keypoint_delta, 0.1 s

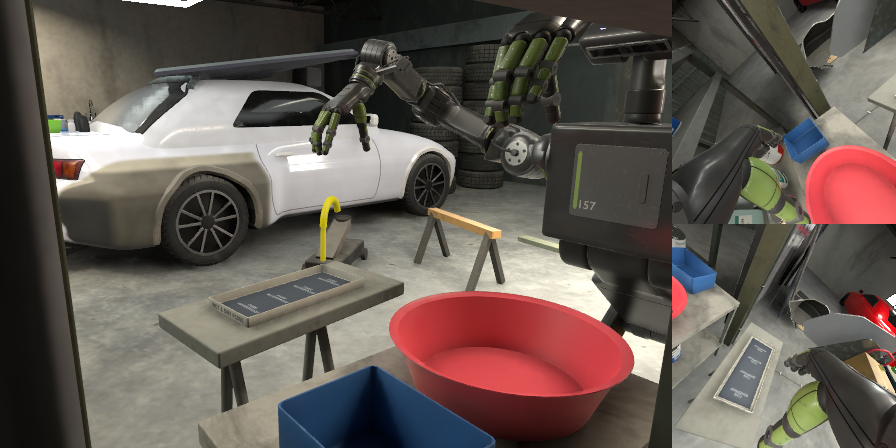R 20 90 1084, 0 100 0, -80 0 -60, 96, tips 15 -12 123, 21 106 124, 4 106 125, -13 107 122, -28 104 102. L 222 11 598, 0 100 0, 80 0 60, 96, tips 15 12 123, 21 -106 124, 4 -106 125, -13 -107 122, -28 -104 102. Camera 398, 0 23 97, 100 0 0

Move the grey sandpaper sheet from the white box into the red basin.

R500500500 L500500500
